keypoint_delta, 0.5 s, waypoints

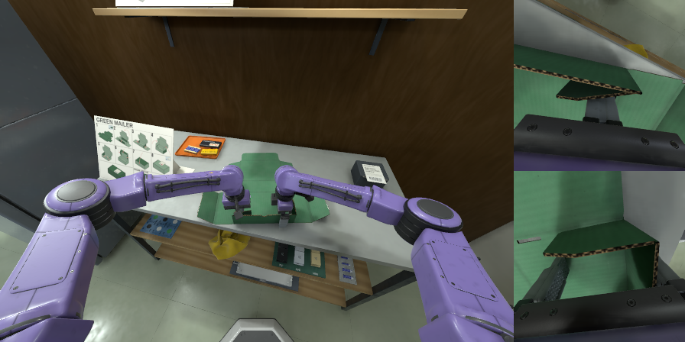R 99 608 384, 0 100 2, 2 2 -100, 94. L -62 600 375, 10 100 0, -99 10 -3, 0. Base. Head 0 44. Camera 622, 0 69 72, 100 0 0

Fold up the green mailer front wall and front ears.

R501507503499503498500497489 L508502485510499501510497501 B500500500
